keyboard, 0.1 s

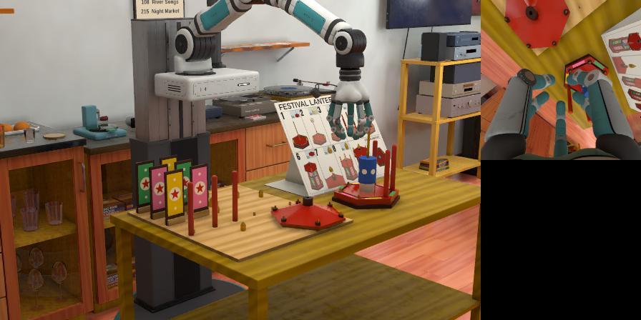R 306 375 1844, 3 100 -3, 74 0 67, 43, tips 0 -29 146, 28 -9 146, 18 24 146, -18 24 146, -28 -9 147. Base. Camera 605, 0 24 97, 100 0 0

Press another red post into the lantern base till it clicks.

> a22 r1 s7 q2
